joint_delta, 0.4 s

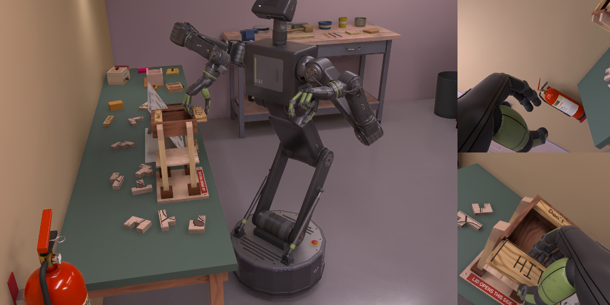R joints 116 18 -104 106 77 -90 118, 486 -34 325, 6 9 -99, 87 -50 0, 41, tips 15 17 124, 20 74 125, 4 73 125, -13 71 122, -28 70 109. L joints -1 50 47 128 82 -71 -28, 411 389 388, 68 0 -73, -61 55 -57, 33, tips 15 -23 124, 24 -71 125, 6 -71 125, -10 -40 66, -21 -39 59. Torso joints 454. Base. Camera 1568 1189 952, -64 -63 -44, -69 72 -3

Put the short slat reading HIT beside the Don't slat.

R499508501500499504494485t499513498i501492498m500497499r500497499l500501500 L500500500500500500500501t500500500i500499500m500500500l500500499 B500500500
